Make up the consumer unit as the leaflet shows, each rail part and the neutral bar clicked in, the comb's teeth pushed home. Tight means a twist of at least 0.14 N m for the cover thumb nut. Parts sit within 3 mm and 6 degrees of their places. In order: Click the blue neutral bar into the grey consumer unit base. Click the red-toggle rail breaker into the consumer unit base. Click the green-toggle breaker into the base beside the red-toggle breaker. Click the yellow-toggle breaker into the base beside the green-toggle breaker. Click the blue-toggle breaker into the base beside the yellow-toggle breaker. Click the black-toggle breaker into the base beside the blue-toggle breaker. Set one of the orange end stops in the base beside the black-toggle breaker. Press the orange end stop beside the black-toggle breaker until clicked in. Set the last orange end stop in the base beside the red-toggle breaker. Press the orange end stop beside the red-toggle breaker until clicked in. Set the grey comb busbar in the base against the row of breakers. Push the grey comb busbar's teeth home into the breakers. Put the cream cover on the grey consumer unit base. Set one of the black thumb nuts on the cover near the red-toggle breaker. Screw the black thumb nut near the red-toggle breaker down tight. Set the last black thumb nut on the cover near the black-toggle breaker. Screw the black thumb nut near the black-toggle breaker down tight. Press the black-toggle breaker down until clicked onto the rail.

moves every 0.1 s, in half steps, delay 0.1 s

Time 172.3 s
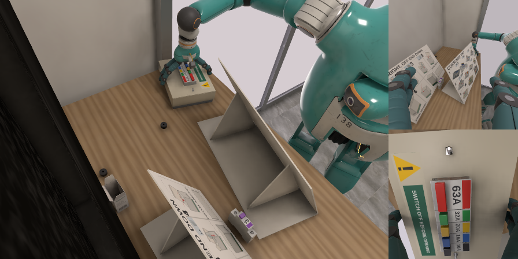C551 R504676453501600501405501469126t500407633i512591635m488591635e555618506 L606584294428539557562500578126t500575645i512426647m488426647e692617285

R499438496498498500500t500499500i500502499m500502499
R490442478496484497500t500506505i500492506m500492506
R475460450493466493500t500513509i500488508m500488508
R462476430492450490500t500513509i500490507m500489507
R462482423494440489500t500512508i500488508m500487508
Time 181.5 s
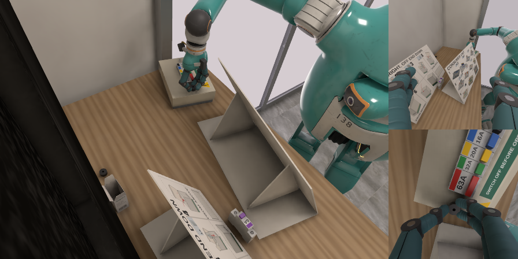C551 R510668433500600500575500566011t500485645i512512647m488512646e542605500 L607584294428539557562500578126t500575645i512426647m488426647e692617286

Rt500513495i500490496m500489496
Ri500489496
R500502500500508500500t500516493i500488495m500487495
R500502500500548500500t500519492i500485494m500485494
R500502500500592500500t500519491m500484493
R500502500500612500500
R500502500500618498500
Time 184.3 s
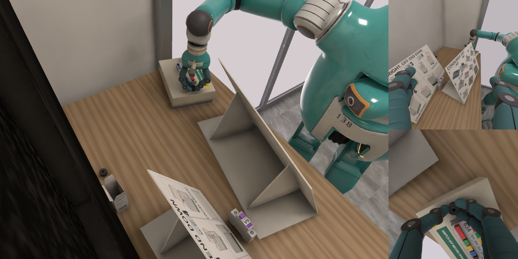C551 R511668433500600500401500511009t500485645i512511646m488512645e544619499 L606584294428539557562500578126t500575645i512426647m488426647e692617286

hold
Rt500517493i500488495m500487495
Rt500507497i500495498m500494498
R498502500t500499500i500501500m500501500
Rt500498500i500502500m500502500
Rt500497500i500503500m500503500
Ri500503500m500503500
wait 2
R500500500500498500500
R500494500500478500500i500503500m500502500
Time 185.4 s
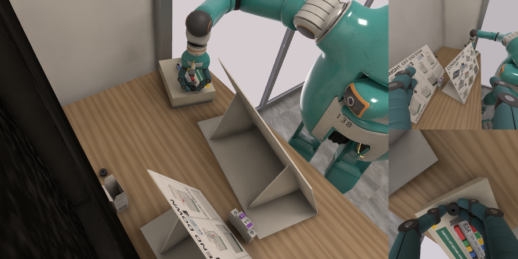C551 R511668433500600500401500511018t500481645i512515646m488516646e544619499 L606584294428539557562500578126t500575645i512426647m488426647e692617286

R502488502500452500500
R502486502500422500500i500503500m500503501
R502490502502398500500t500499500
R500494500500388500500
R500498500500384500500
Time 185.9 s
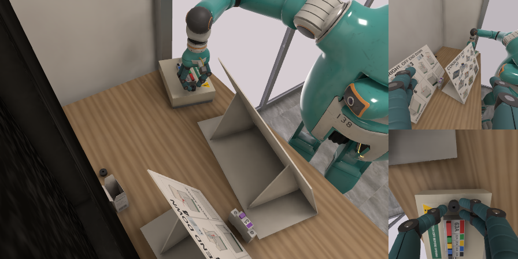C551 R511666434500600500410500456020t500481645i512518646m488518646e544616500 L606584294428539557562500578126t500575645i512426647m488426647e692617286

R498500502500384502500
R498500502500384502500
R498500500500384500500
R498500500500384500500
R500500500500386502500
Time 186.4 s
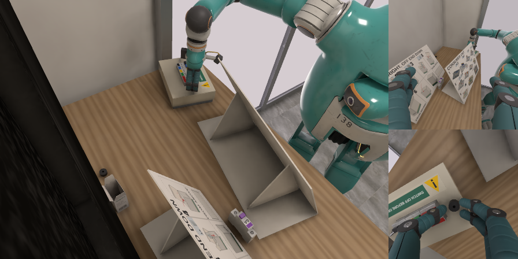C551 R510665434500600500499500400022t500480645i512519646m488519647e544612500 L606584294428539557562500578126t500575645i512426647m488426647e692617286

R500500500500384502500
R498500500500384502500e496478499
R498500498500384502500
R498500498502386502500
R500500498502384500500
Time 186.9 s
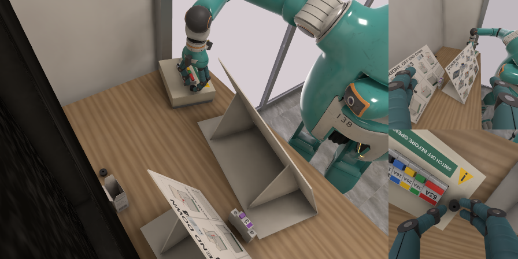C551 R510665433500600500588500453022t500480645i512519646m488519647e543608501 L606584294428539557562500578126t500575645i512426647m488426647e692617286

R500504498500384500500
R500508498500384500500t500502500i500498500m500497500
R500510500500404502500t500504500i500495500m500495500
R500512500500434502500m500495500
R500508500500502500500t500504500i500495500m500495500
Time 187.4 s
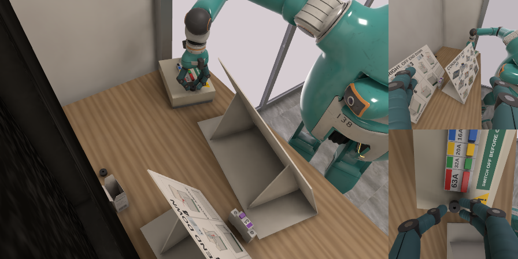C551 R510667433500600500585500553019t500481645i512517646m488517647e542606500 L606584294428539557562500578126t500575645i512426647m488426647e692617286

R500502500500572500500t500504500i500495500m500495500
R500500502500608500500t500505498i500496498m500495498
R500500502500616498500t500512495i500491496m500490496
R500502502498614498500t500519490i500485493m500484492
R500500502498616500500t500515493i500489495m500488494e504508501
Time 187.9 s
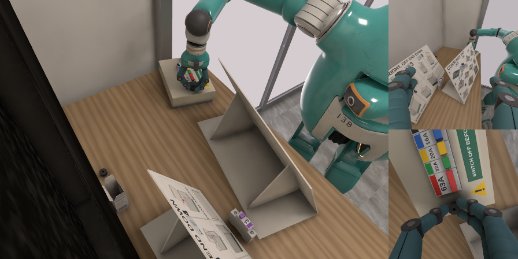C551 R510668433500600500600500497012t500484645i512513646m488513647e543609500 L606584294428539557562500578126t500575645i512426647m488426647e692617286

R500500500500616500500t500512495i500491497m500490496
R502500500500616498500t500514494i500489496m500488495
R502500500500616498500t500512495i500491496m500490496
R500500500500618498500t500513494i500490496m500489496
R502500500500616500500
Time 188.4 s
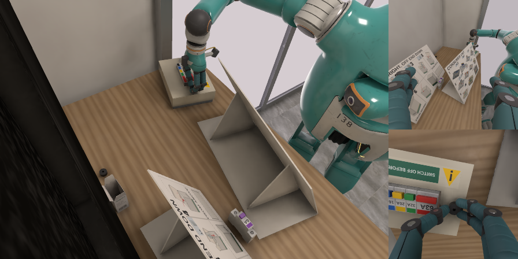C551 R510668434500600500542500409010t500485644i512513646m488513646e544612500 L606584294428539557562500578126t500575645i512426647m488426647e692617286

R500500500500616500500t500512495i500491497m500490496
R500500498500616498500
R500500498500616498500t500513494i500490496m500489495
R500500498500616500500t500515493i500488495m500488495
R500500498500616500500t500518491i500487494m500486494
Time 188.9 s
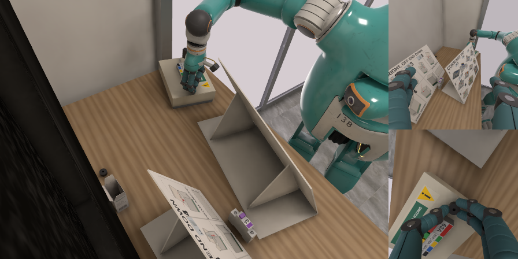C551 R511668434501600500438501422010t500485645i512513646m488513646e544617500 L606584294428539557562500578126t500575645i512426647m488426647e692617286

R500500498500616500500i500486494e500494502
R498500498500614500500e497484504
R498500500500578500500
hold
R498500500500506500500
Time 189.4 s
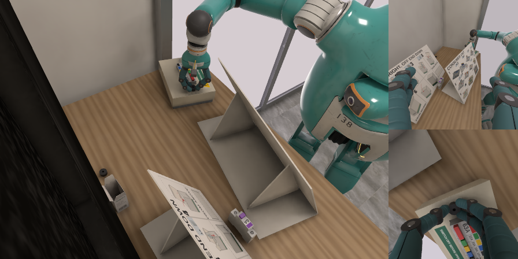C551 R511668433500600500400500508010t500485644i512512646m488513646e544617499 L607584294428539557562500578126t500575645i512426647m488426647e692617286

hold
hold
Rt500516493i500489496m500488495
Rt500507497i500495498m500495498
R498498500t500499500i500501500m500501500
Rt500498500i500502500m500502500
Rt500497500i500503500m500503500
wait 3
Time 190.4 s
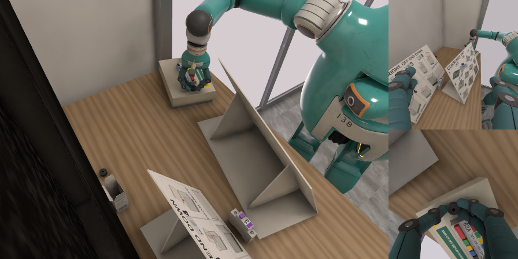C551 R511668433500600500401500511017t500481645i512515646m488516646e544617499 L606584294428539557562500578126t500575645i512426647m488426647e692617286

R500500500500498500500
R502496502500478500500
R502490502500452500500t500501500i500502500m500502500
R502490500500422500500t500500501
R502492502500398500500t500499500i500503500m500503500
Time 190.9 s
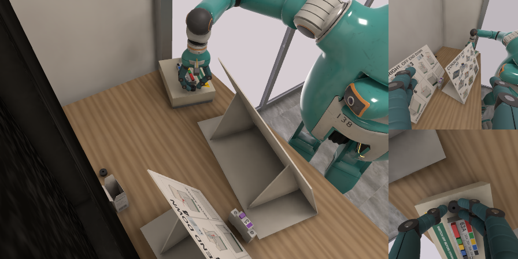C551 R511667433500600500401500485018t500481645i512517646m488517646e544616500 L606584294428539557562500578126t500575645i512426647m488426647e692617286

R500494502500388500500t500499501
R500498502500384500500t500499500
R500500502500384502500
R498500502500382502500t500499500
R498500500500382500500
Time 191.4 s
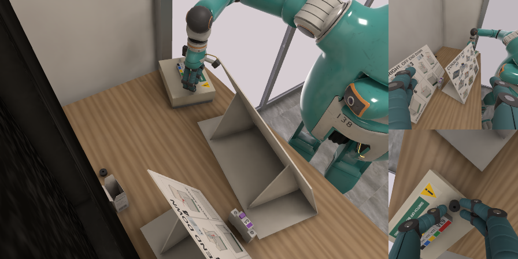C551 R511666434500600500466500406021t500480645i512519646m488519646e544613501 L606584294428539557562500578126t500575645i512426647m488426647e692617286

R498500500502384500500
R498500500500386502500e498478502
R498500500500386502500
R498500500500384502500
R498500498500384500500
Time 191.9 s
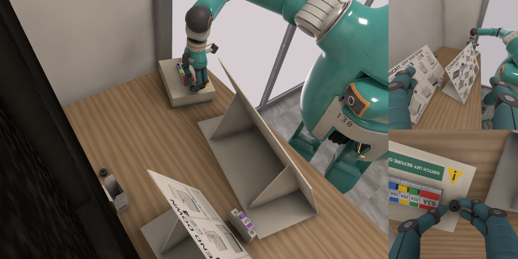C551 R510666434500600500568500427022t500480645i512519646m488519646e543608501 L607584294428539557562500578126t500575645i512426647m488426647e692617286

R498500498500384500500
R498500498500384502500
R500504498500384502500
R500508498502384502500t500502500i500499500m500498500
R500510498502406500500t500505500i500496500m500496500
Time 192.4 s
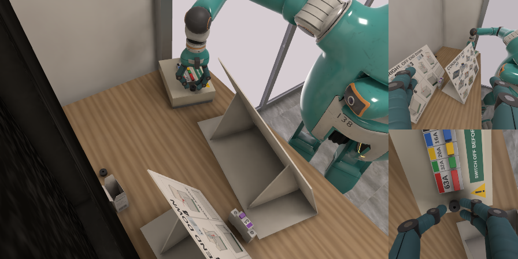C551 R510666433500600500596500528022t500480645i512519646m488519646e543606500 L606584294428539557562500578126t500575645i512426647m488426647e692617286

R500512498500436500500
R500508500498500500500t500505500m500496500
R500502502500572500500t500505500i500496500m500496500
R499500504500608500500t500499500i500501500m500496500
R501502504500616500500t500506498i500497499m500496499e504506501
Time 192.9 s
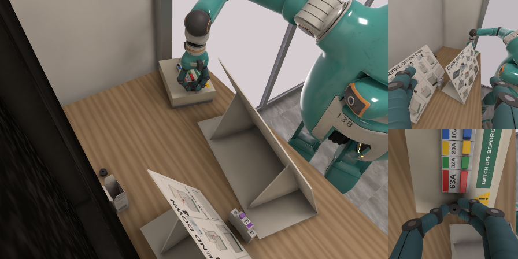C551 R510668433500600500596500529014t500485646i512516646m488515647e542606500 L606584294428539557562500578126t500575645i512426647m488426647e692617286

R502502502500616498500t500514494i500491497m500491496
R500500502500616498500t500521489i500485494m500486493
R502500502500618500500t500521489m500486493
R504500503500616500500i500486494m500485494
R504500501498616500500t500519491
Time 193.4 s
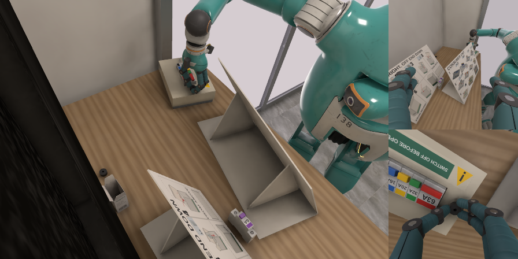C551 R510668434500600500569500428010t500487644i512514645m488514646e543609500 L606584294428539557562500578126t500575645i512426647m488426647e692617286

R504500501500616498500
R502500500500616498500
R502500498500616500500
R502500498500616500500t500518491i500487495
R502500498498616500500
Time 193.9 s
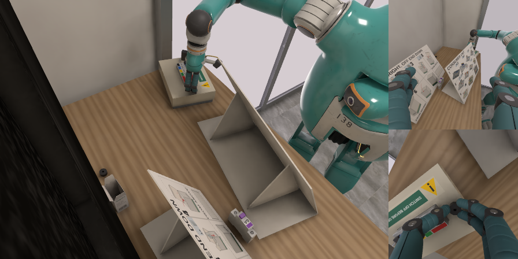C551 R511668434500600500466500406010t500487645i512514645m488514646e544614500 L606584294428539557562500578126t500575645i512426647m488426647e692617286

R500500498500616498500
R500500498500616498500t500514494i500490497m500489496
R500500498500616500500t500517493i500488496m500487495
R498500498500612500500t500516493e500504500
R498500500500576500500t500514494i500490496m500490496
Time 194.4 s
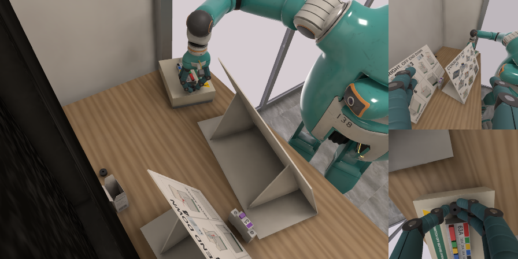C551 R511668433500600500401500487010t500486645i512514646m488514646e545619499 L607584294428539557562500578126t500575645i512426647m488426647e692617286

R500500500500532500500t500515493m500489496
Rt500517492i500488495m500488495e500492502
hold
Rt500514494i500491496m500490496
Rt500512495i500492497m500491497
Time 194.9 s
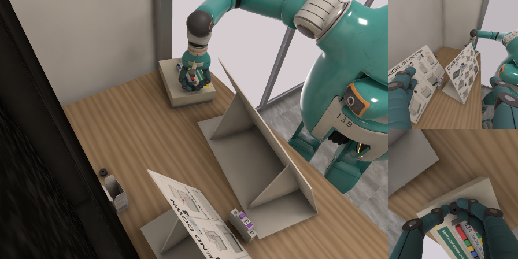C551 R511668433500600500401500511010t500486645i512514646m488514646e544618500 L606584294428539557562500578126t500575645i512426647m488426647e692617286

Rt500505498i500497499m500496499
Rt500499500i500501500m500501500
Rt500498500i500502500m500502500
Rt500497500i500503500m500503500
Rm500503500
Ri500502500
Rm500501500
R500498500500498500500
R500494500500478500500
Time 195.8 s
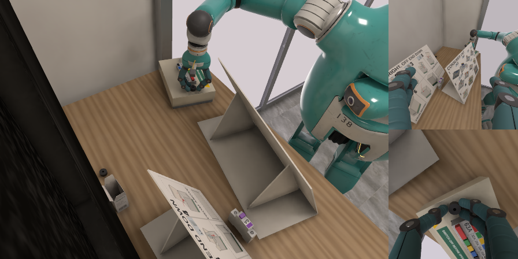C551 R511668433500600500401500511018t500482645i512518646m488518646e544618500 L606584294428539557562500578126t500575645i512426647m488426647e692617286

R500490500500452500500
R500490500500422500500t500498500
R500490502500398500500m500501500
R500494502500388500500i500501500
R500498502500384502500
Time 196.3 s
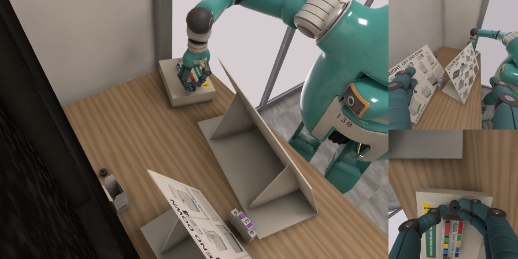C551 R511666434500600500415500447020t500481645i512518646m488518646e544615500 L606584294428539557562500578126t500575645i512426647m488426647e692617286

R498500502500384502500
R498500502500384500500
R498500502502384500500
R498500500500384502500
R498500500500384502500
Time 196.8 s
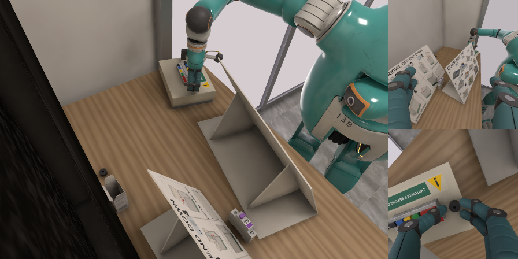C551 R511666434500600500509500400021t500480645i512519646m488519646e544611500 L606584294428539557562500578126t500575645i512426647m488426647e692617286

R498500500500384500500
R498500500500384500500
R498500498500384502500e496484497
R498500498500384502500
R500500498500384502500
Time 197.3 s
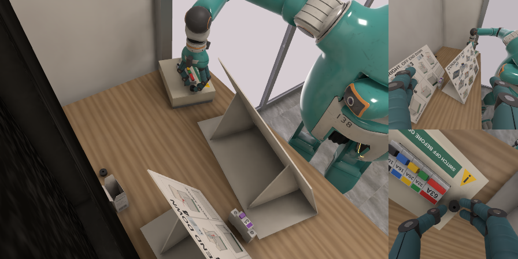C551 R510666434500600500593500463021t500480645i512519646m488519646e543608501 L606584294428539557562500578126t500575645i512426647m488426647e692617286

R500504498500384502500
R500510498502384500500t500502500i500499500m500498500
R500510498502404500500t500505500i500496500m500496500
R498510498500436500500e498488502
R500508500498502500500t500505500m500496500
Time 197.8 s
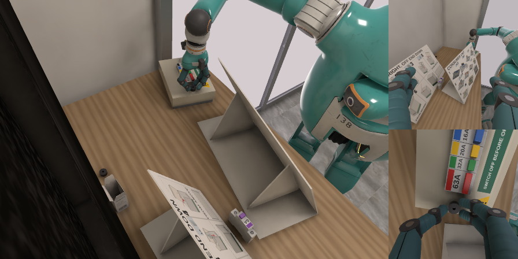C551 R510668433500600500582499557017t500483645i512517646m488516646e542606500 L606584294428539557562500578126t500575645i512426647m488426647e691617285

R500504502500572500500t500499500i500501500m500499500
R500502502500608500500t500506497i500497499m500496498
R502502502500616500500t500514494i500491497m500490496
R501500504500616498500t500522490i500485494m500485494
R502500502500618498500t500520490
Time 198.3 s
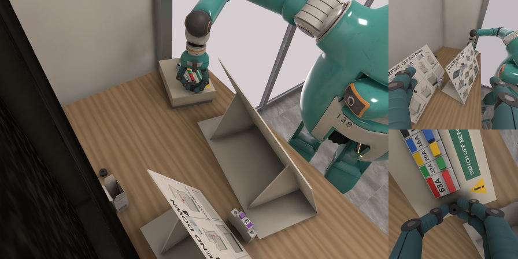C551 R510668433500600500599500486012t500485645i512514646m488514646e543607500 L606584294428539557562500578126t500575645i512426647m488426647e692617286

R504500503500616500500
R504500503500616500500t500519491i500487495m500485494
R504500501500616498500
R504500501500618498500
R504500499498616500500
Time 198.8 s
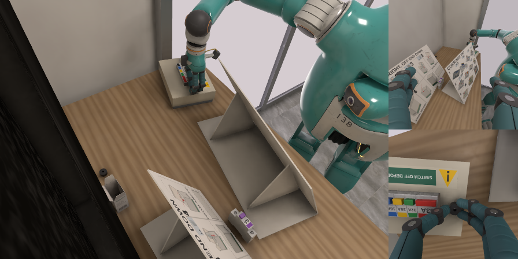C551 R510668434500600500532500405010t500487644i512514645m488514646e544611500 L606584294428539557562500578126t500575645i512426647m488426647e692617286

R504500499500616500500
R502500498500616498500
R502500498498616498500
R502500498500616500500
R500500498500616500500
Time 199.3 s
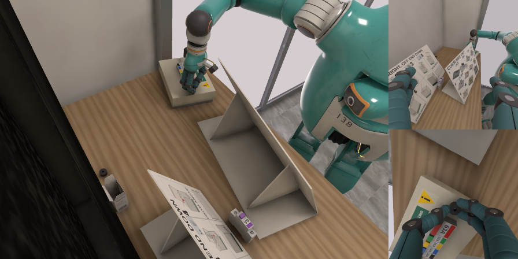C551 R511669434500600500429500430010t500487644i512514645m488514646e545617500 L606584294428539557562500578126t500575645i512426647m488426647e692617286

R500500498500616500500
R500500498500614498500e498492502
R498500498500576498500e493474503
R498500500500530500500
hold
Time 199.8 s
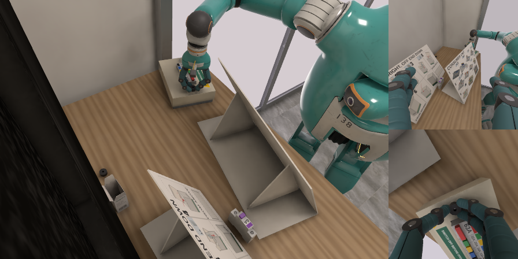C551 R511669433501600500400501510010t500487645i512514645m488514646e544617499 L606584294428539557562500578126t500575645i512426647m488426647e692617286

R500500500
Rt500516492i500488495m500488495
Rt500507497i500495498m500495498
Rt500499500i500501500m500501500
Rt500498500i500502500m500502500
Rt500497500i500503500m500503500
R500500500
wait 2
R500498500500498500500
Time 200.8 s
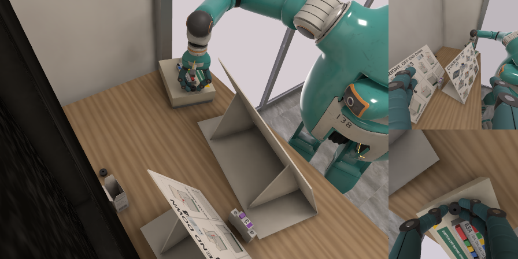C551 R511668433500600500401500511017t500483645i512517646m488517646e544617500 L606584294428539557562500578126t500575645i512426647m488426647e691617285

R500494500500478500500t500499500
R500490502500452500500t500498500m500501500
R502490502500422500500i500501501
R502492502500398500500t500498501m500502501
R500494502500388502500
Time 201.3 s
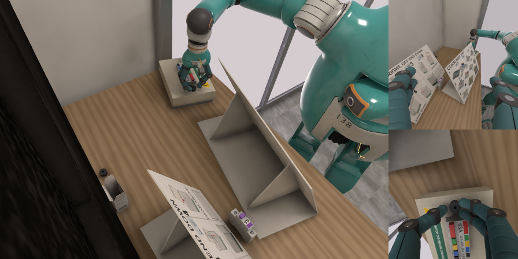C551 R511666434500600500406500466020t500481645i512518646m488518646e544615500 L606584294428539557562500578126t500575645i512426647m488426647e691617285

R500498502500386502500i500501500e500482502
R500500502500382500500
R498500502500384500500
R496500501500384502500
R496500501500384502500
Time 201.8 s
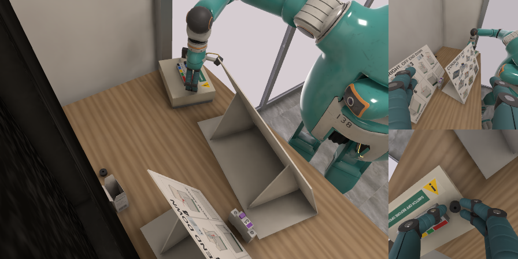C551 R511666434500600500487500401022t500480646i512519646m488519647e544611501 L606584294428539557562500578126t500575645i512426647m488426647e691617285

R498500500502384500500e496482501
R498500500502384500500t500499500
R498500500500384502500
R498502500500384502500
R498500498500386500500
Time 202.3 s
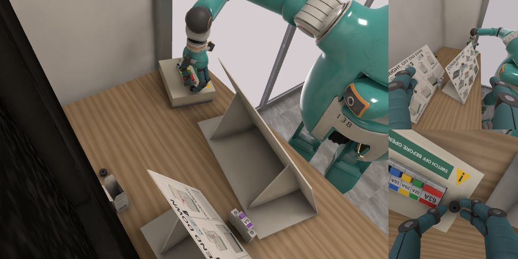C551 R510666434500600500583500444023t500480646i512519646m488519647e543607501 L606584294428539557562500578126t500575645i512426647m488426647e692617286

R499500496500386500500
R499504496500384502500e496482499
R500508498500386502500t500503500i500498500m500497500
R500510498500404500500t500506500i500495500m500495500
R500512498500434500500m500495500
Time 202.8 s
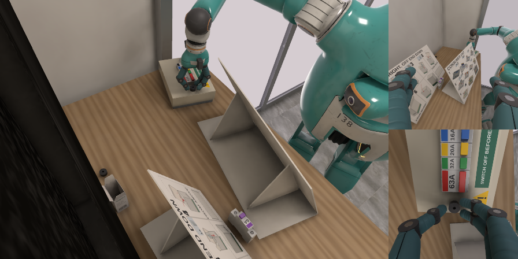C551 R510667433500600500589500546021t500481646i512519646m488518647e542604501 L606584294428539557562500578126t500575645i512426647m488426647e692617286

R500508500500502500500t500506500i500495500m500494500
R500504502500572500500t500500499i500495500m500494500
R499502504500608500500t500507497i500496499m500495498
R499502504500616500500t500515493i500491496m500489495
R499502504500618498500t500523489i500486493m500485492
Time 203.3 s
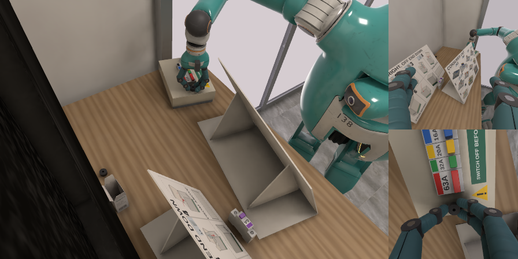C551 R510668433500600500600500509013t500484645i512514647m488514647e543605500 L607584294428539557562500578126t500575645i512426647m488426647e692617286

R501500504500618498500t500521490m500484493
R503500505500618498500i500486494m500484493
R504500503500616500500
R504500503500616500500
R506500501500614498500e504506503
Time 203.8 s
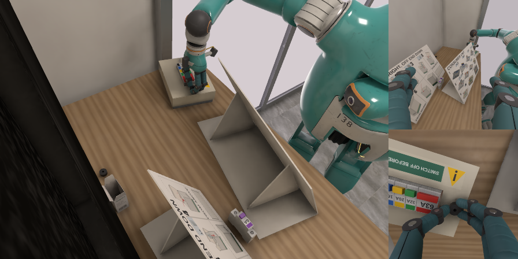C551 R510669434500600500551500414010t500486645i512513646m488514646e544610501 L606584294428539557562500578126t500575645i512426647m488426647e692617286

R506500501500616498500
R504500501500616498500
R504500499500616498500
R504500499500616500500
R504500499500616500500
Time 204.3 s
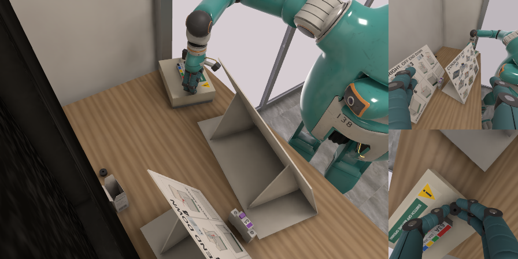C551 R511669434500600500446500416010t500487645i512513646m488514646e544613500 L606584294428539557562500578126t500575645i512426647m488426647e692617286

R502500498498614498500
R502500498498614498500
R500500498500614500500
R500500498500576500500
R500500500500530500500
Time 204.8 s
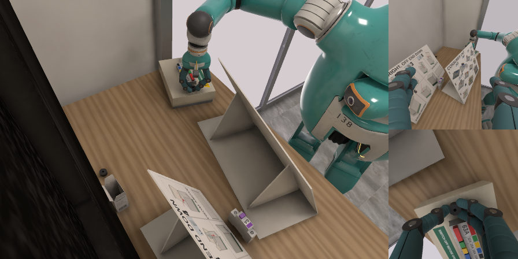C551 R511669433500600500400500504010t500487645i512513646m488514646e545619499 L606584294428539557562500578126t500575645i512426647m488426647e692617286

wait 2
Rt500516493i500488495m500486494
Rt500507497i500495498m500494498
Rt500499500i500501500m500501500
Rt500498500i500502500m500502500
Rt500497500i500503500m500503500
Rm500503500
Rt500498500i500502500
hold
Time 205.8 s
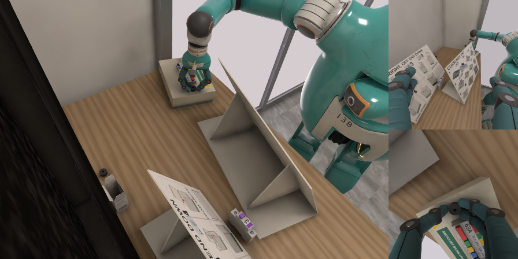C551 R511669433500600500401500511017t500483645i512517646m488518647e545619499 L606584294428539557562500578126t500575645i512426647m488426647e692617286

R500498500500498500500i500501500
R500494500500478500500i500501500
R502490500500452500500
R502488500500422500500
R500490502500398500500t500499500
R498496502500388500500
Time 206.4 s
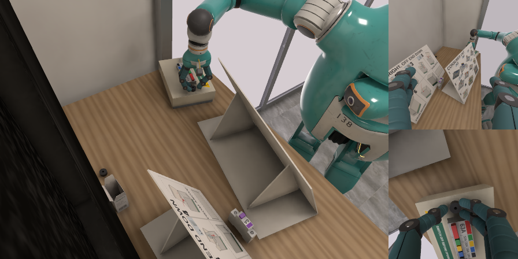C551 R512667433500600500403500476019t500482645i512518646m488518647e544617500 L606584294428539557562500578126t500575645i512426647m488426647e692617286

R498498502500384502500
R498500502500384502500t500499500
R500500502500384500500
R498500502500384500500m500501500
R498500502500384502500t500499500
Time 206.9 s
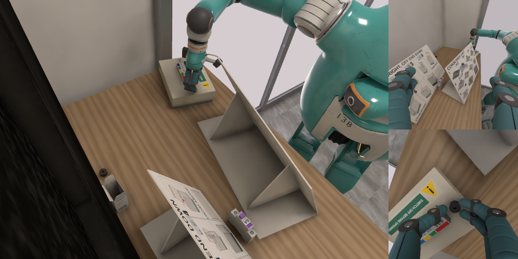C551 R511666434500600500477500403020t500481645i512518646m488518647e544613501 L606584294428539557562500578126t500575645i512426647m488426647e692617286

R498500500500384502500
R498500500502384500500
R496500499502386500500
R498500498500384502500
R498500498500384502500e498484500
